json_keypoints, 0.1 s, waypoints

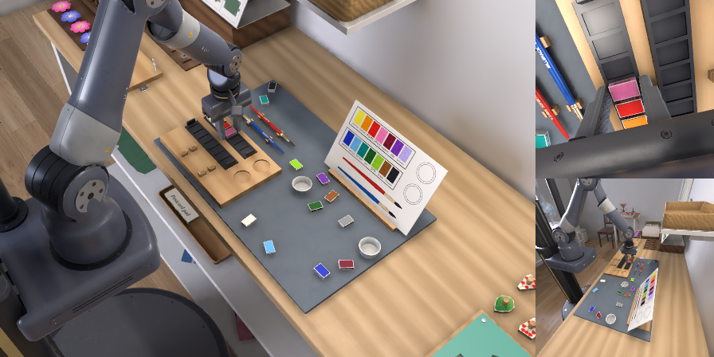R 476 132 40, 0 0 -100, -100 -2 0, 35. Base. Camera -35 -754 1056, 37 53 -76, 81 -59 -1
{"arm": {"points": [475.8, 131.6, 159.7, 503.7, 132.3, 39.8, 448.8, 131.3, 39.6]}, "base": [0.0, 0.0, 0.000]}

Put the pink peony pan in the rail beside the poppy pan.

{"arm": {"points": [475.6, 131.1, 159.2, 505.4, 132.2, 39.3, 446.7, 131.0, 39.1]}, "base": [0.0, 0.1, 0.000]}
